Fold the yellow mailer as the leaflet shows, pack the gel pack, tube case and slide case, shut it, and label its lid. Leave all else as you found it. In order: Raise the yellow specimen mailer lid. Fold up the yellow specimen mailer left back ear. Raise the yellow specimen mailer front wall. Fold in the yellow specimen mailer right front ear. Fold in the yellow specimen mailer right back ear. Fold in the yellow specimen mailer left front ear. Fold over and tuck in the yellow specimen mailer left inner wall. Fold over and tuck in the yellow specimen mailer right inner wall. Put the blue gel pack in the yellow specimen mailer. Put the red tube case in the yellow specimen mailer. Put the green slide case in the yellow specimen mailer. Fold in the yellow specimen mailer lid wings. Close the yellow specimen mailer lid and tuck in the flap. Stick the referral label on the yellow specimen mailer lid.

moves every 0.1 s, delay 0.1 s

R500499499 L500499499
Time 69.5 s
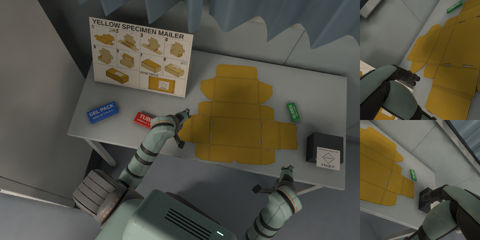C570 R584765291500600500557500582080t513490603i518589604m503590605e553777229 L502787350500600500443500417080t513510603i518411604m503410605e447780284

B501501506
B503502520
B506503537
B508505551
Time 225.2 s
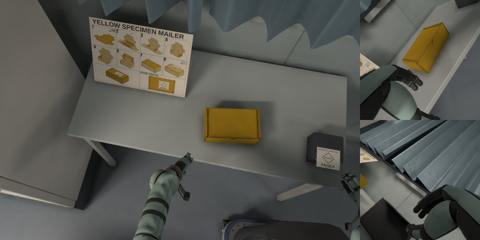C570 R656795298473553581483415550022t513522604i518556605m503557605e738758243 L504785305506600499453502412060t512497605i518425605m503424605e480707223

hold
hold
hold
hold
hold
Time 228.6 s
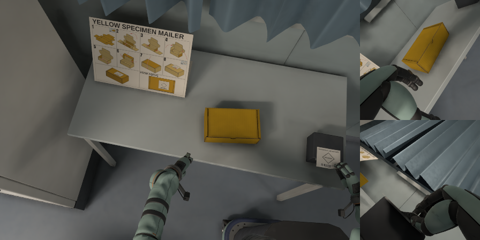C570 R653796309472553580483415550000t513537602i517547604m504546603e734759250 L504785305506600499453502412060t512497605i518425605m503424605e480707223

R501497498t502517491
Ri500486494
Rm501495498
Rt502516492i501485494
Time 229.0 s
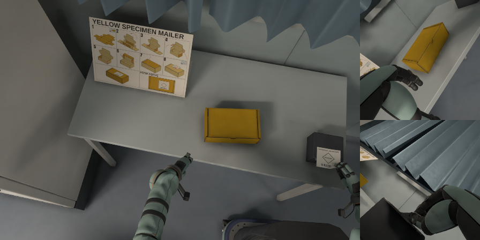C570 R652795309472553580483415550000t513539602i515547604m503546603e734759250 L504785305506600499453502412060t512497605i518425605m503424605e480707223

Ri503485493
R501499498
hold
hold
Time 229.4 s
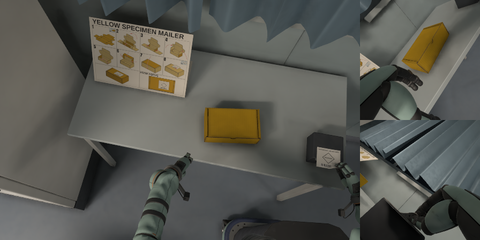C570 R652795309472553580483415550000t513538602i514546604m504545603e735759250 L504785305506600499453502411060t512497605i518425605m503424605e480707223

R500495500500500499500
R498492502
R497491503499500498500
R496491504
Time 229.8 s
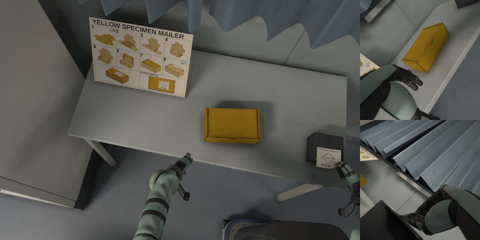C570 R652794310473553580482415550000t513538602i514546604m504545603e735759251 L505785305506600499453502412060t512497605i518425605m503424605e480707223

R496491505500500498500
R496491505
R496491505500500498500t501517492i502485493m500495498
R496491504500500498500
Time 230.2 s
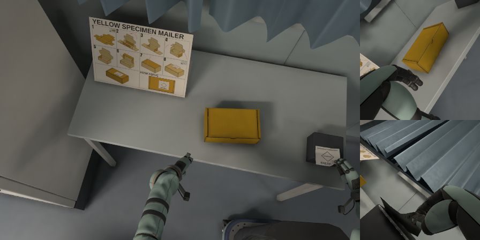C570 R650790312474555580479416551000t513539602i514546604m504545604e734757253 L504785305506600499453502412060t512497605i518425605m503424605e480707223

R496490504500500498500e499494509
R497490504i496490495m500492495
R497491504500500499500i495493497
R497492504
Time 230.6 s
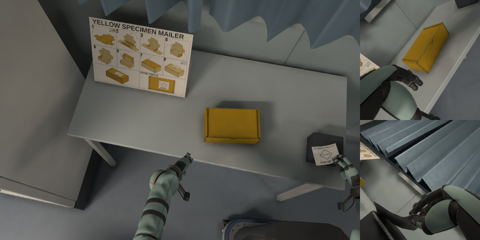C570 R648786314476556579477417551000t511538602i519544604m504547605e733755257 L504785305506600499453502412060t512497605i518425605m503424605e480707223

R497491504t504517491i498489495m500491495
R497491504t504517491i498487494m500490495
R496491504
R496491504
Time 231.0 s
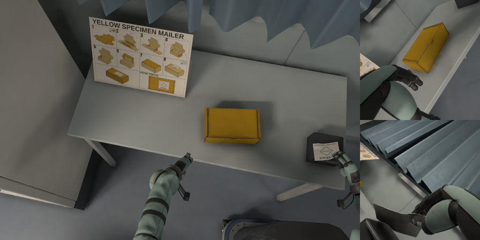C570 R647783317476556579477417551000t511539602i516545604m504547604e733755258 L504785305506600499453502412060t512497605i518425605m503424605e480707223

R497491504i501485493
R497491504
R497491503
R497490503
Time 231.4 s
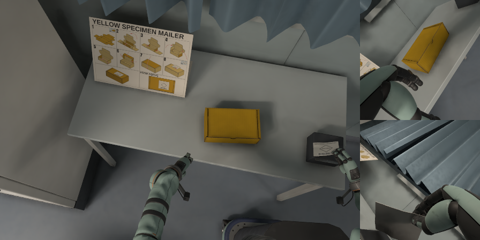C570 R645780319476556579477417551000t512538602i518545604m504546604e732754261 L504785305506600499453502412060t512497605i518425605m503424605e480707223

R497490504t505518491i499487494
R497491504e498494508
R497491503
R497489503i494491496
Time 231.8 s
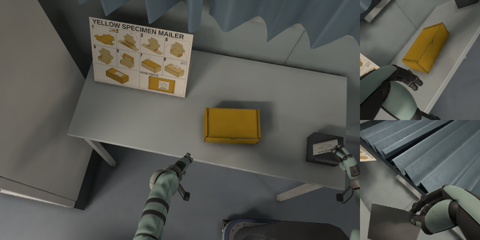C570 R643776321476556579477417551000t513537603i523542604m504546604e731753263 L504785305506600499453502411060t512497605i518425605m503424605e480707223

R498484502
R499480501
R500486500t505519491i496488494
hold
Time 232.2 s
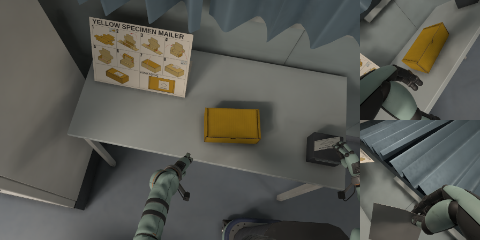C570 R642770322476556579477417551000t512538602i520545605m504546604e731750265 L504785305506600499453502412060t512497605i518425605m503424605e480707223

R501498499500500500500
Ri498486493
hold
R498499500
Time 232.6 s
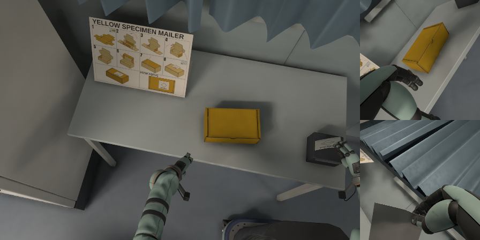C570 R642770322476556579477417551000t512538603i515545604m504546604e731749265 L504785305506600499453502412060t512497605i518425605m503424605e480707223

R484499505502498499500
R469499510505496498500e477510525
R462499512506495498500
R461500512505494498500
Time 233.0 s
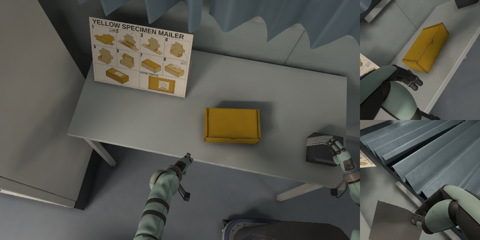C570 R631770326473552581472415545000t512538603i514545604m504545604e722754273 L504785305506600499453502411060t512497605i518425605m503424605e480707223

R462499512505494498500e471508523
R463499511506495498500e469505523
R463500511506495497500e469503521
R462499511505494498500e469502519
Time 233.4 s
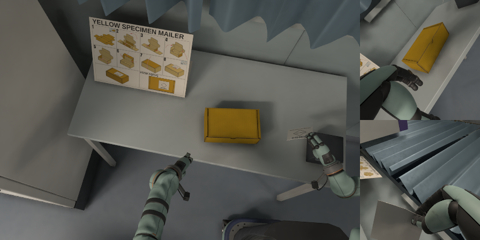C570 R616770332470547583467413537000t512538603i514545604m504545604e712756281 L504785305506600499453502412060t512497605i518425605m503424605e480707223

R462499512505494498500e468501517
R463499512505495498500e468499516
R463500511505495498500i502485492e467498515
R463500511505494498500e467497513
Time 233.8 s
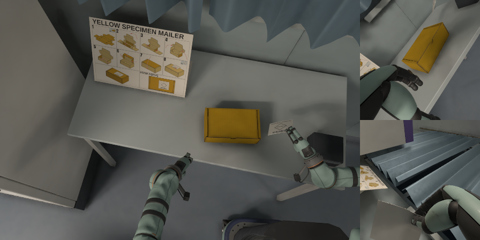C570 R596770338464541584461412526000t512538603i515545604m504545604e694757290 L504785305506600499453502411060t512497605i518425605m503424605e480707223

R463499512505494498500e466496511
R463499512505495498500i498487493e465495510
R463499512505495498500e464495508
R463499512505495498500e463495506 L502498502500501500500
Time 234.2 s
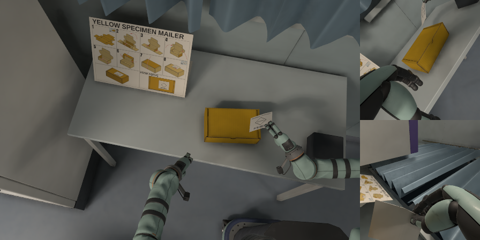C570 R581771343459536584457411517000t513538603i518545604m504545604e683756294 L504785305506600499453502412060t512497605i518425605m503424605e480707223

R463499512505494498500e462494504 L510495519500507500500t500495500i500503500m500502500
R465502512505495498500e462495502 L518492537501513501500t500498500i500502500
R473510510504496498500 L521491546501515501500t500496500i500502500
R483519506503497499500 L521492548501515501500t500491500i500506500m500504500
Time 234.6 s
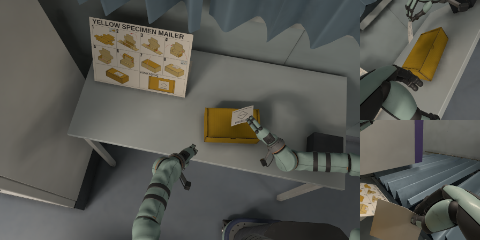C570 R564772349454530583453412506000t513538603i517545604m504545604e666754296 L509784316505600498442502418055t513494605i518427605m503426605e480706233

R493522502 L522491546501516501500t500499500i500501500m500501500
R500522499 L522490545502516501500t500495500i500504500m500503500e513502554
R505516497 L522490545502515501500t500501500i500501500e514510549
R508512495 L522492544501515501500t500497500i500502500m500501500e517516549
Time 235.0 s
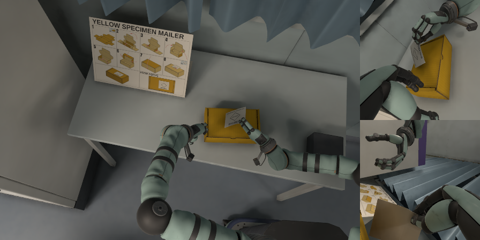C570 R561782350452529583453412503000t513538603i517545604m504545604e658758293 L518781338503600498424501435048t513490605i518430605m504428605e484704258

R509510495 L523494543501515501500t501491499i500506500m500503500e519521547
R508511496e501503499 L525496539502515501500t500497500i500504500m500505500e520525542
R507511497e501505498 L529500530502514501500e521525536
R506511497e501508496 L533505522501513501500t500498500i500502500m500502500e521525531
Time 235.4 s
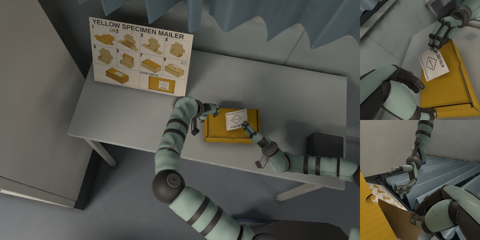C570 R565788349452529583452412504000t513538603i517545604m504545604e660762292 L531779357502600499410501457039t513485604i518435605m504433605e495715282

R505511497 L539508513501512501500t499500500m500502500e520526526
R504510496 L543513505501511501500t500498500i500502500m500501500e518527520
R503506497 L544516500502510501500t500492499i500506499m500504500e517527518
L541517498501509501500t500499500i500502500e517523515
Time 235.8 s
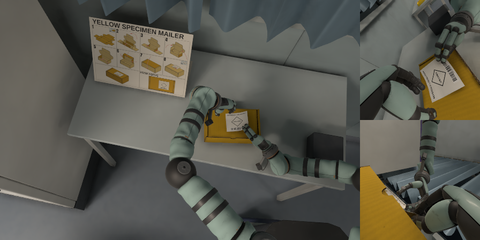C570 R566793348452529583453412503000t513538603i517545604m504545604e660764290 L549786361500600499404500474034t513483604i518437605m504435605e503726291

L528518498501506500500t500496500i500503500m500502500e514517511
L515516498501503500500t500503500i500498500m500501500
L505509498i500499500
hold
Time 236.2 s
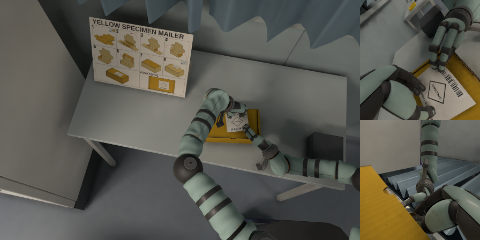C570 R566793348452529583453412504000t513538603i517545604m504545604e660764290 L557793361500600500402500480032t513482604i518438605m504437605e506731294

hold
hold
hold
hold
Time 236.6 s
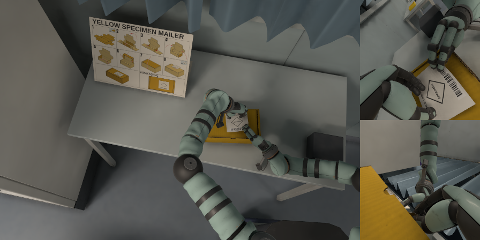C570 R566793348452529583453412504000t513538603i517545604m504545604e660764290 L556793361500600500402500480033t513483604i518438605m504437605e506731294

hold
R502497499
hold
hold
